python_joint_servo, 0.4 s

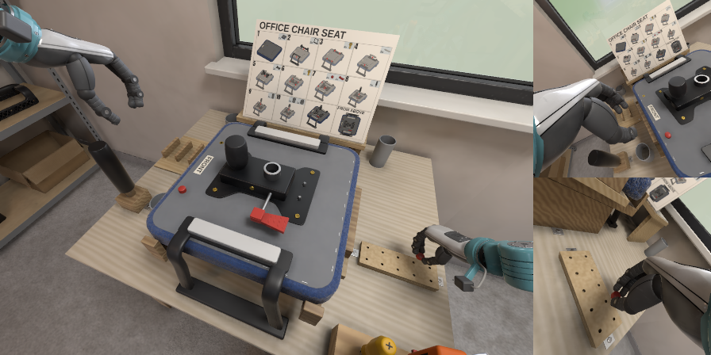R joints 44 93 -89 117 -1 -23 91, 340 -442 72, 0 0 -100, 100 1 0, 11, tips 15 34 124, 24 60 125, 7 60 125. L joints 128 50 -110 97 106 -53 26, 552 189 419, -9 -20 -98, -92 39 0, 41, tips 15 -19 124, 23 -74 125, 6 -75 126. Torso joints 292. Base. Camera 152 -11 646, 66 -9 -75, -14 -99 0
right.servo_j([0.761, 1.624, -1.557, 2.038, -0.023, -0.408, 1.584])
right.gripper.move(0.011)
right.move_thumb(0.015, 0.034, 0.124)
right.move_index(0.024, 0.060, 0.125)
right.move_middle(0.007, 0.060, 0.125)
left.servo_j([2.240, 0.875, -1.928, 1.690, 1.854, -0.922, 0.447])
left.gripper.move(0.041)
left.move_thumb(0.015, -0.019, 0.124)
left.move_index(0.023, -0.074, 0.125)
left.move_middle(0.006, -0.075, 0.126)
torso.move(0.292)
base.move(0.000, 0.000, 0.000)

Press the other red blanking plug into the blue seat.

right.servo_j([0.898, 1.708, -1.414, 2.250, 0.527, -0.569, 1.109])
right.gripper.move(0.000)
right.move_thumb(0.016, 0.038, 0.123)
right.move_index(0.023, 0.058, 0.125)
right.move_middle(0.006, 0.057, 0.125)
left.servo_j([2.243, 0.875, -1.927, 1.689, 1.856, -0.926, 0.447])
torso.move(0.291)
